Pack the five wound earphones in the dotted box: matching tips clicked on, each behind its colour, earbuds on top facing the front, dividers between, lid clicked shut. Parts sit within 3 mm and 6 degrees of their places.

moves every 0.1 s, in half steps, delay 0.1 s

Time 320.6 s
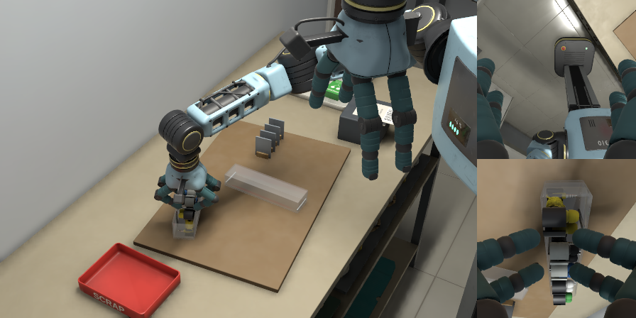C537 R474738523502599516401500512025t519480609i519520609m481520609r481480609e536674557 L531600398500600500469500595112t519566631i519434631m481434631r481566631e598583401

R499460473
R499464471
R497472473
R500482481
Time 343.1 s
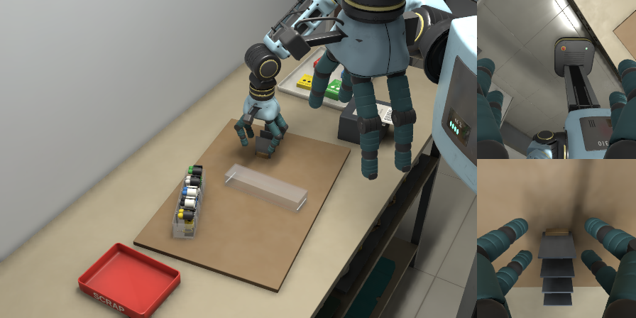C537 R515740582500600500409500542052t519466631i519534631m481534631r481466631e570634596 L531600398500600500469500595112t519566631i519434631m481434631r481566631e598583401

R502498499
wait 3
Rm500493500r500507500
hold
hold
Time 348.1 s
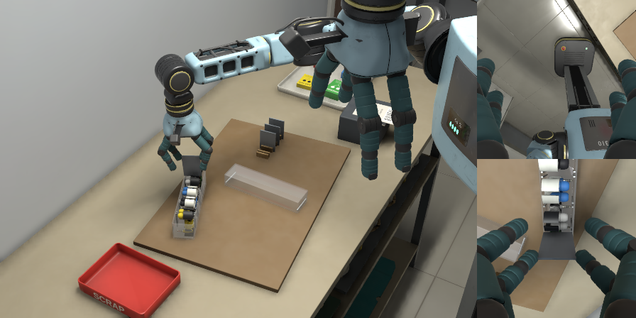C537 R473727546510599499401510511053t519466631i519534631m481528631r481473631e540667571 L531600398500600500469500595112t519566631i519434631m481434631r481566631e598582401

R502506499
R500502500
R500500500501500502500
R501500497501500504500
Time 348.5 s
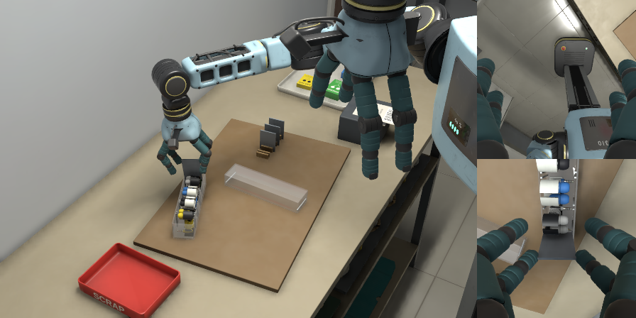C537 R473729546512599499401512512053t519466631i519534631m481528631r481473631e539668569 L531600398500600500469500595112t519566631i519434631m481434631r481566631e598582401

R504500499501500510500
R508500499503500514500
R512502498501500516500
R512502498501500515500
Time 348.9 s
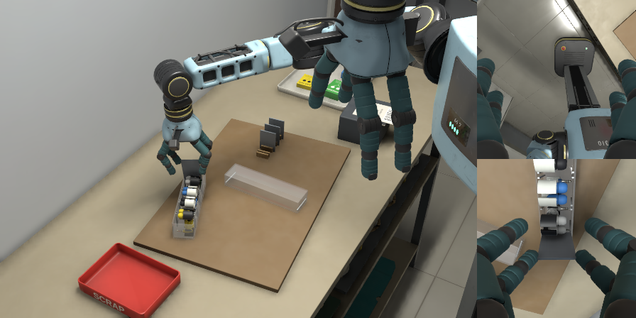C537 R473730546508600500401508512053t519466631i519534631m481528631r481473631e541668571 L531600398500600500469500595112t519566631i519434631m481434631r481566631e598582401

R509506497
R506508498
hold
hold
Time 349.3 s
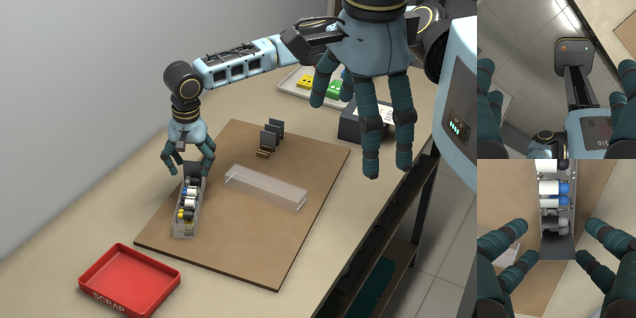C537 R474731546502600500401502512053t519466631i519534631m481528631r481473631e544668574 L531600398500600500469500595112t519566631i519434631m481434631r481566631e598582401

R504500499
hold
hold
R502510499
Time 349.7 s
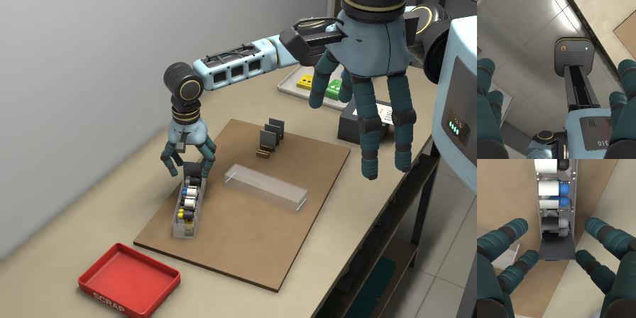C537 R474731546502600500401502512053t519466631i519534631m481528631r481473631e544668574 L531600398500600500469500595112t519566631i519434631m481434631r481566631e598582401

R502522499
R502538499
R504546499
R504542499
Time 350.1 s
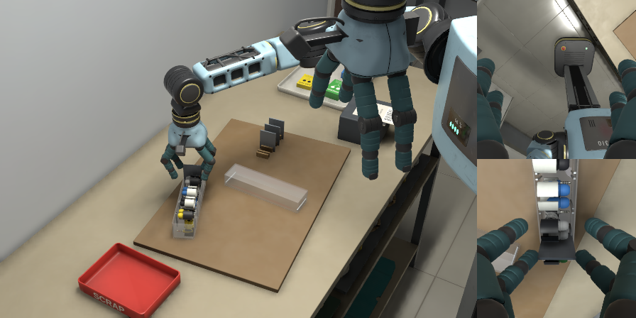C537 R474734546502600500401502512053t519466631i519534631m481528631r481473631e544669574 L531600398500600500469500595112t519566631i519434631m481434631r481566631e598582401

R504530499
hold
hold
hold
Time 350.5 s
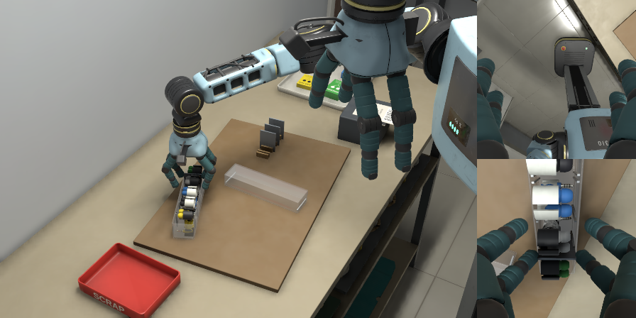C537 R474740546502600500401502512053t519466631i519534631m481528631r481473631e544671572 L531600398500600500469500595112t519566631i519434631m481434631r481566631e598582401

R502500499
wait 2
Rm500499500r500500499
Rm500499500r500500499
R504490499t500499500i500501500m500501500r500499500
R504482499m500502500r500498500
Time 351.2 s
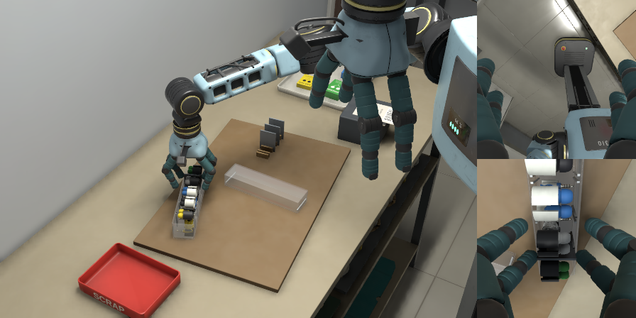C537 R474740546502600500401502512053t519466631i519534631m481528631r481472631e544671572 L531600398500600500469500595112t519566631i519434631m481434631r481566631e598582401

R510468505i500501500
R520460515500504500500i500499500r500499500
R542462539501508502500i500499500m500505500r500494500
R565472561501512502500i500499500r500495500
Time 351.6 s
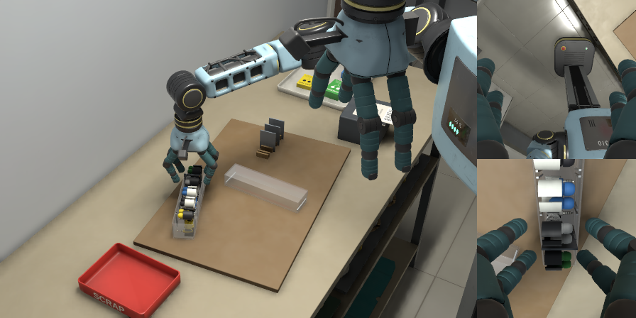C537 R475736547502600500401502512054t519465631i519535631m481530631r481470631e545669574 L531600398500600500469500595112t519566631i519434631m481434631r481566631e598582401

R585482579500516500500i500500501
R598490592500518500500i500501500
R604494596500520500500
R607496599500520500500
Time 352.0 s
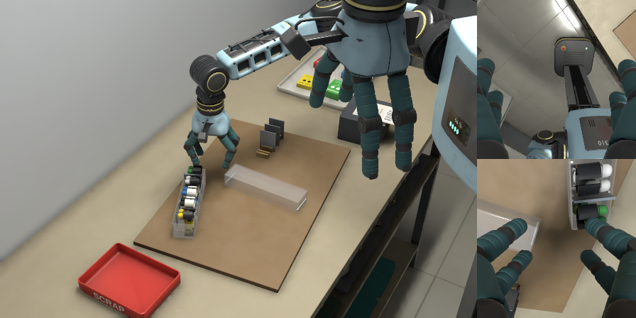C537 R488733560500600500402500521054t519465631i519535631m481534631r481466631e555661587 L531600398500600500469500595112t519566631i519434631m481434631r481566631e598582401

R607496599500522500500
R607496599499522498500
R605498600499522498500i500499500e546380512
R601504595500520500500
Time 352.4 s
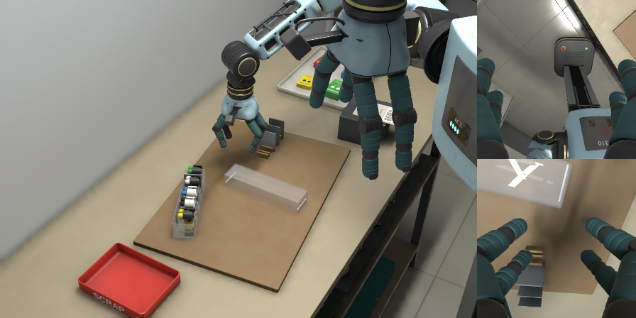C537 R504733575500600501405500532054t519465631i519535631m481534631r481466631e565640595 L531600398500600500469500595112t519566631i519434631m481434631r481566631e598583401

R584516580498516501500
R565530561500512500500
R540536537500508500500
R521536518
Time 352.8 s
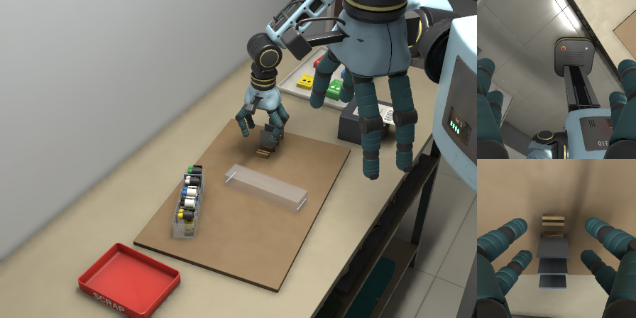C537 R516736587499600500408500540054t519465631i519535631m481534631r481466631e571628596 L531600398500600500469500595112t519566631i519434631m481434631r481566631e598582401

R511526507
hold
hold
hold
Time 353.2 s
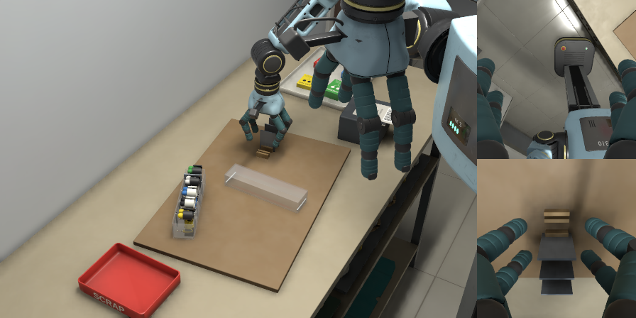C537 R518741589500600500409500541054t519465631i519534631m481534631r481466631e570629596 L531600398500600500469500595112t519566631i519434631m481434631r481566631e598582401

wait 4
R501498497
hold
hold
hold
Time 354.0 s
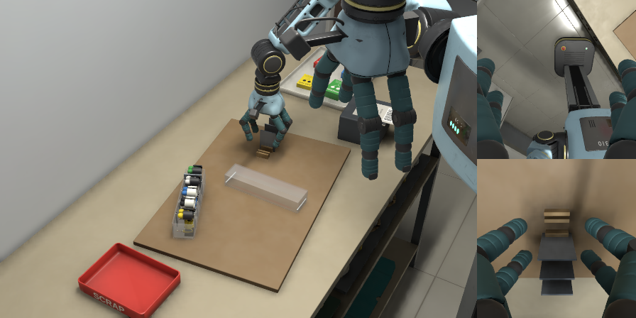C537 R518741589500600500409500541054t519465631i519534631m481534631r481466631e570629596 L531600398500600500469500595112t519566631i519434631m481434631r481566631e598582401

Rm500493500r500508500
R500498500
hold
Rr500503500
Rm500498500r500502500
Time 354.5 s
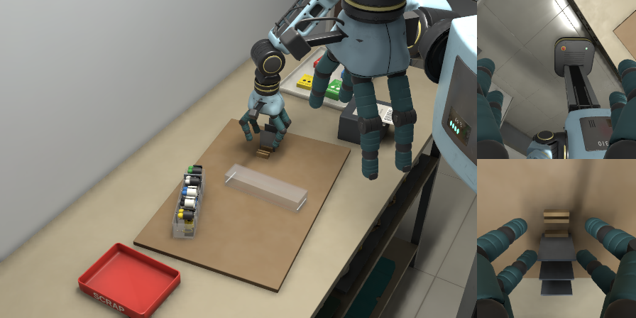C537 R518741589500600500409500541054t519465631i519534631m481529631r481472631e570630596 L531600398500600500469500595112t519566631i519434631m481434631r481566631e598582401

Rm500496500r500503499
Rm500495500r500504499
Rm500494500r500505499
Rm500494500r500506499
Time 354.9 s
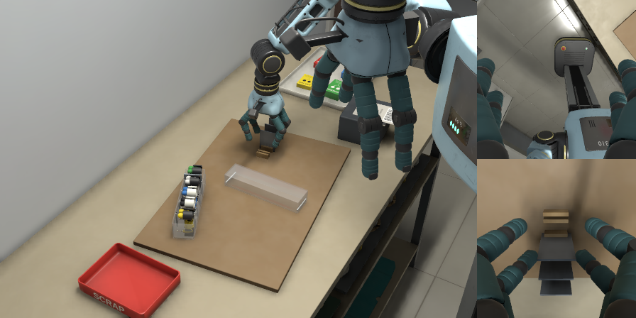C537 R518741589500600500409500541054t519465631i519534631m481528631r481472631e570630596 L531600398500600500469500595112t519566631i519434631m481434631r481566631e598582401

Rm500493500
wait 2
R504490499
R504480499
R504460499
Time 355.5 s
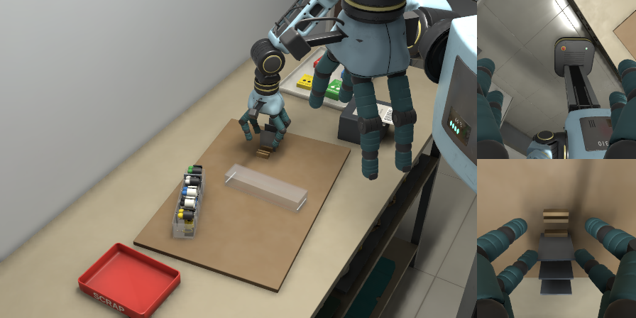C537 R518740589500600500409500541054t519465631i519534631m481527632r481472631e570629596 L531600398500600500469500595112t519566631i519434631m481434631r481566631e598582401

R503442497
R501424497
R500416494
R487420481500498500500
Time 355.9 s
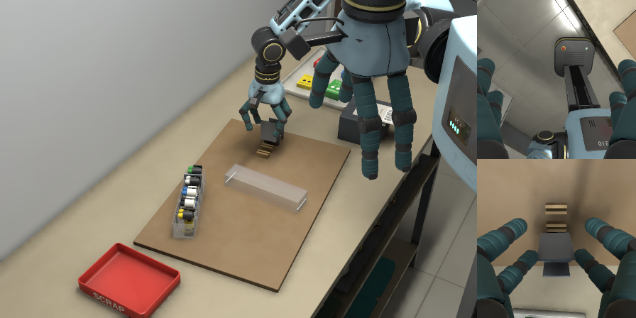C537 R518731589499600500409499541054t519465631i519534631m481527632r481472631e572624595 L531600398500600500469500595112t519566631i519434631m481434631r481566631e598582401

R472434461499494498500
R446454434499488498500
R423474410499484498500
R409488391500480500500
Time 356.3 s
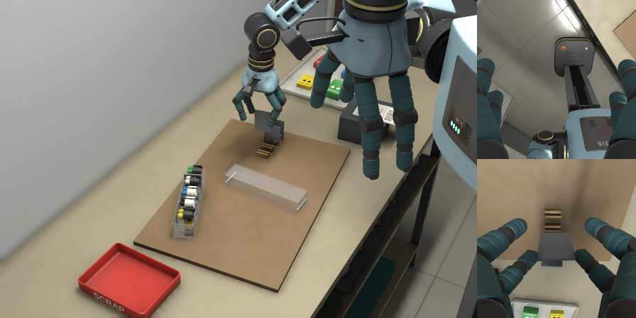C537 R512721583500600501407500537054t519465631i519534631m481527632r481472631e574620594 L531600398500600500469500595112t519566631i519434631m481434631r481566631e598582401

R401496381499480503500
R401498379499480503500
R398496378499480503500
R398496378501480502500
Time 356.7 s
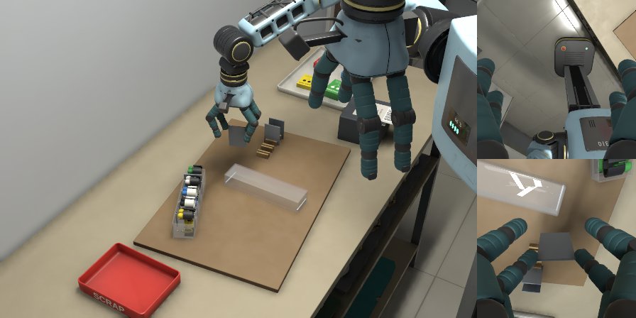C537 R496721564500600500403500526054t519465631i519534631m481527632r481472631e565639595 L531600398500600500469500595112t519566631i519434631m481434631r481566631e598582401

R400498377501480502500
R403500380501480502500
R412502388501480504500
R432506411503484503500
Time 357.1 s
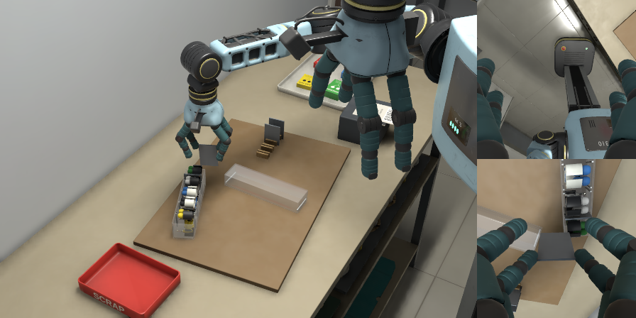C537 R480721546501600499401501516054t519465631i519534631m481527632r481472631e551665582 L531600398500600500469500595112t519566631i519434631m481434631r481566631e598582401

R454506437503488503500
R476506466
hold
hold
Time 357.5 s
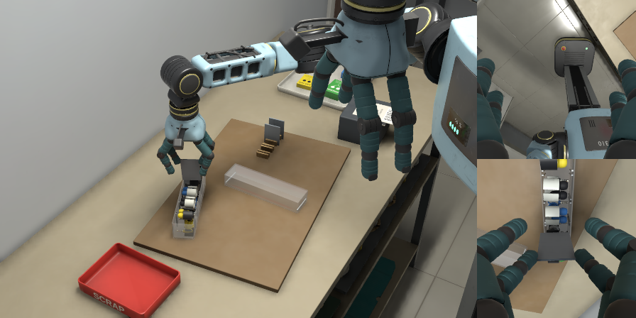C537 R473722537501600500400501510054t519465631i519534631m481527632r481472631e542671570 L531600398500600500469500595112t519566631i519434631m481434631r481566631e599582401

hold
hold
R504502499499500504500
R504508499
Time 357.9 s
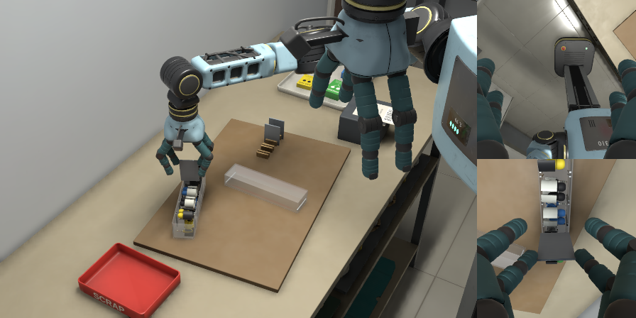C537 R472722536500600500400500510054t519465631i519534631m481527632r481472631e542671570 L531600398500600500469500595112t519566631i519434631m481434631r481566631e598582401

R501518502500500500500
R499526503499500492500
R496528501500500487500
R496528499500500487500
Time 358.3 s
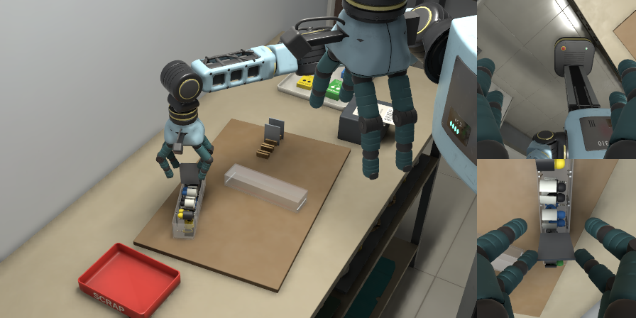C537 R472725537501600500400501510054t519465631i519534631m481527632r481472631e542672569 L531600398500600500469500595112t519566631i519434631m481434631r481566631e598582401

R497520499499500492500
R499514498
hold
R502502499
